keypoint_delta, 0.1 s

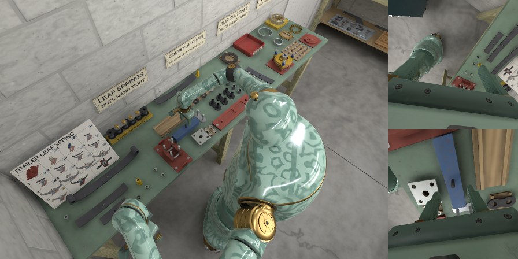R -49 1148 776, 1 100 0, -69 1 72, 54. L -165 840 123, 0 100 1, -87 0 50, 110. Base. Camera 1268, 0 85 53, 100 0 0

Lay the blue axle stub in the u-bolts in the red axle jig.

R501503500499499500499499500 L500500500 B500500500
